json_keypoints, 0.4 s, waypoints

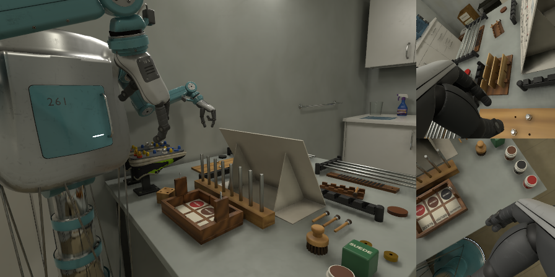R 413 -6 378, -72 23 -65, 69 19 -70, 96, tips 15 -12 123, 21 106 124, 4 106 125. L 71 712 253, 0 0 -100, -96 -27 0, 14, tips 15 -26 125, 15 -67 126, 6 -43 74. Base. Camera 813 -329 416, -57 80 -18, 82 58 -4
{"right": {"points": [499.0, -33.6, 456.9, 372.4, -17.3, 418.7, 452.8, 5.0, 338.0], "thumb": [15.0, -12.1, 123.1], "index": [21.2, 105.7, 124.2], "middle": [4.0, 106.3, 125.3]}, "left": {"points": [71.5, 712.1, 372.6, 55.1, 707.4, 252.6, 87.9, 716.6, 252.6], "thumb": [15.2, -26.1, 125.0], "index": [15.4, -67.5, 125.6], "middle": [6.3, -42.9, 74.1]}, "base": [0.0, 0.0, 0.000]}

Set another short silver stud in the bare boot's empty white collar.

{"right": {"points": [498.8, -33.2, 457.1, 372.2, -16.9, 418.9, 452.6, 5.4, 338.2], "thumb": [15.0, -12.0, 123.1], "index": [21.2, 105.6, 124.3]}, "left": {"points": [67.8, 743.9, 310.6, 54.2, 732.8, 190.6, 80.4, 755.2, 190.5], "thumb": [15.4, -26.1, 125.0], "index": [15.1, -66.7, 125.5], "middle": [6.4, -43.2, 73.8]}, "base": [-0.1, 0.2, 0.000]}
